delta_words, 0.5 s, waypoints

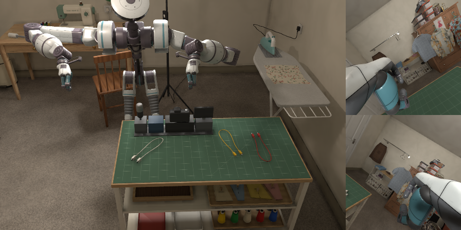R -610 951 1579, 9 88 -46, 18 -47 -87, 10, tips 24 37 133, 26 79 135, 9 55 93. L 94 924 1552, -1 93 -36, 1 36 93, 9, tips 24 -37 133, 26 -79 135, 8 -54 93. Base. Camera 1319, 0 58 81, 100 1 0

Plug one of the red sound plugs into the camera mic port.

R right 1 tipaway 0 close 1t500500500i500499500m500500500 L right 1 tipaway 0 open 1t500500500i500500499m500500500 B508572502
